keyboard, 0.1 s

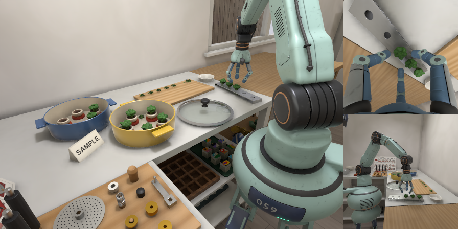R 325 317 926, 1 100 5, -73 -3 68, 53, tips 0 -34 146, 30 17 147, -30 18 147. Base. Camera 395, -2 48 88, 100 4 0

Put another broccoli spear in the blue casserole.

> f6
